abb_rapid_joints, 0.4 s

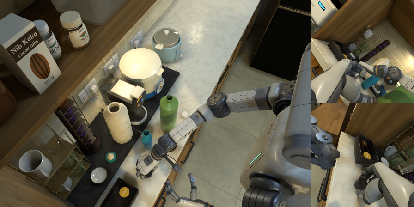R joints 49 -1 -86 58 49 -36 5, 430 150 29, 0 0 -100, 50 87 0, 27, tips 15 27 124, 21 69 126, 4 68 126, -12 61 122, -28 62 109. L joints -46 0 2 99 -14 38 103, 287 133 127, 71 -71 1, -71 -71 -1, 78, tips 15 0 124, 21 -93 125, 4 -93 125, -13 -94 122, -27 -95 107. Torso joints 752. Camera 237 386 1087, 28 -46 -84, -87 -49 -2
T_ROB_R: MoveAbsJ [49.5,-1.0,-85.7,58.0,49.2,-36.5,4.7], vmax, fine, tool0;
T_ROB_R: g_MoveTo 26.9;
T_ROB_R: Set_thumb [14.9,26.8,123.9];
T_ROB_R: Set_index [21.4,69.4,125.9];
T_ROB_R: Set_middle [3.8,68.1,125.8];
T_ROB_R: Set_ring [-12.4,60.8,121.9];
T_ROB_R: Set_little [-27.8,62.4,109.2];
T_ROB_L: MoveAbsJ [-46.1,0.3,1.9,99.4,-14.5,38.3,103.1], vmax, fine, tool0;
T_ROB_L: g_MoveTo 77.8;
T_ROB_L: Set_thumb [15.1,-0.3,124.2];
T_ROB_L: Set_index [20.9,-93.2,125.3];
T_ROB_L: Set_middle [4.1,-93.0,125.2];
T_ROB_L: Set_ring [-12.5,-94.1,121.6];
T_ROB_L: Set_little [-27.5,-95.1,107.0];
Set_torso [751.7];

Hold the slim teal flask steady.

T_ROB_R: MoveAbsJ [58.7,7.7,-81.8,72.5,62.5,-47.1,-5.1], vmax, fine, tool0;
T_ROB_R: g_MoveTo 12.0;
T_ROB_R: Set_thumb [18.9,60.5,109.6];
T_ROB_R: Set_index [20.1,45.3,117.8];
T_ROB_R: Set_middle [4.6,54.2,120.6];
T_ROB_R: Set_ring [-12.5,61.7,122.0];
T_ROB_R: Set_little [-27.7,63.3,109.2];
T_ROB_L: MoveAbsJ [-42.7,1.1,-0.1,98.3,-12.2,35.6,100.7], vmax, fine, tool0;
T_ROB_L: g_MoveTo 77.6;
T_ROB_L: Set_thumb [15.0,-0.7,124.7];
T_ROB_L: Set_index [20.9,-93.5,125.0];
T_ROB_L: Set_middle [4.1,-92.6,125.2];
T_ROB_L: Set_ring [-12.6,-93.9,121.6];
T_ROB_L: Set_little [-27.3,-95.8,106.9];
